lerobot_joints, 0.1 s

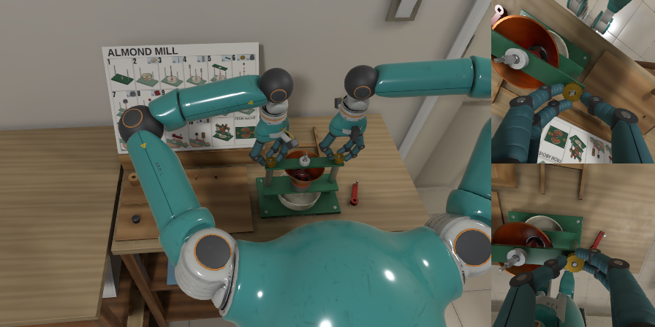R joints 153 67 -103 119 121 -77 159, 409 -109 176, 0 0 -100, 12 -99 0, 15, tips 0 -17 144, 12 11 146, -12 20 146. L joints 120 55 -59 115 -73 102 -151, 410 73 177, 0 -1 -100, -48 88 -1, 15, tips 0 18 144, 12 -21 147, -12 -8 144. Torso joints 370. Base. Camera -191 206 890, 63 -8 -77, -9 -100 2
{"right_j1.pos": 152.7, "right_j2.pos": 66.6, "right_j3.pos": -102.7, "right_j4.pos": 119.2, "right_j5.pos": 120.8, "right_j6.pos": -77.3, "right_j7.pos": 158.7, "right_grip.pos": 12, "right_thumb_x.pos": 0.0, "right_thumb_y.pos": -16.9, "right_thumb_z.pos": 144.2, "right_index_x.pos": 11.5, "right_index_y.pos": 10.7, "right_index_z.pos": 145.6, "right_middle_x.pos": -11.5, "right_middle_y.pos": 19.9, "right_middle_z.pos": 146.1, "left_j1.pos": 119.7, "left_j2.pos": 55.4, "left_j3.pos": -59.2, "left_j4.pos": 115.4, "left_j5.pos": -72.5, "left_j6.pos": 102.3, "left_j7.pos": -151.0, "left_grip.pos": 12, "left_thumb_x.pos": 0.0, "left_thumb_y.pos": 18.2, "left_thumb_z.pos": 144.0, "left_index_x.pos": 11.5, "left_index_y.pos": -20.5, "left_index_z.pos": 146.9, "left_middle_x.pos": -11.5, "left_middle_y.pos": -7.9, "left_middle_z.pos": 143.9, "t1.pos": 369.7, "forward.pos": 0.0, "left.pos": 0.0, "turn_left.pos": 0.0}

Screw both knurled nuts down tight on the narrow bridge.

{"right_j1.pos": 152.9, "right_j2.pos": 67.1, "right_j3.pos": -102.6, "right_j4.pos": 120.1, "right_j5.pos": 121.0, "right_j6.pos": -77.4, "right_j7.pos": 158.5, "right_grip.pos": 0, "right_thumb_x.pos": 0.0, "right_thumb_y.pos": 10.3, "right_thumb_z.pos": 130.5, "right_index_x.pos": 11.5, "right_index_y.pos": 3.7, "right_index_z.pos": 142.6, "right_middle_x.pos": -11.5, "right_middle_y.pos": -10.2, "right_middle_z.pos": 131.1, "left_j1.pos": 120.1, "left_j2.pos": 54.8, "left_j3.pos": -59.1, "left_j4.pos": 115.9, "left_j5.pos": -72.0, "left_j6.pos": 102.2, "left_j7.pos": -150.6, "left_grip.pos": 18, "left_thumb_x.pos": 0.0, "left_thumb_y.pos": 22.3, "left_thumb_z.pos": 144.2, "left_index_x.pos": 11.5, "left_index_y.pos": -24.8, "left_index_z.pos": 147.0, "left_middle_x.pos": -11.5, "left_middle_y.pos": -13.1, "left_middle_z.pos": 143.8, "t1.pos": 369.7, "forward.pos": 0.1, "left.pos": -0.1, "turn_left.pos": 0.0}
